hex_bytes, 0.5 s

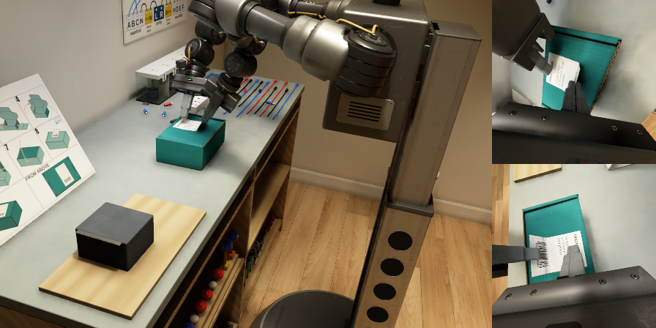R -149 555 1326, -15 79 -59, -97 1 26, 0. L -79 549 1295, -46 88 13, 85 47 -24, 0. Base. Camera 663, 4 47 88, 100 -8 0

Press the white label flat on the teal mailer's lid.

7728018EB800800800FFF800800800800800800FFF800800800
